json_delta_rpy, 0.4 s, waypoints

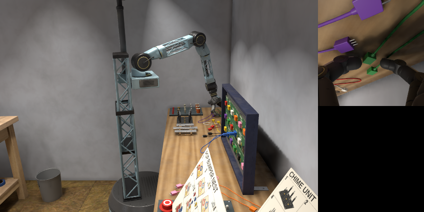R 753 82 14, 21 -37 -90, 93 37 6, 34, tips 0 -30 158, 30 125 157, 0 28 161, -30 125 157. Base. Camera -142 -1966 753, 16 95 -28, 98 -18 -5

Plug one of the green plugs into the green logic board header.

{"arm": {"position": {"x": 1.3, "y": -1.8, "z": -6.2}, "rotation": {"roll": 0.0, "pitch": -0.1, "yaw": 0.0}, "thumb": {"thumb_x": 0.0, "thumb_y": 0.1, "thumb_z": -0.1}, "index": {"index_x": 0.0, "index_y": -0.5, "index_z": -0.4}, "middle": {"middle_x": 0.0, "middle_y": 0.1, "middle_z": -0.1}, "ring": {"ring_x": 0.0, "ring_y": 0.0, "ring_z": 0.1}}}
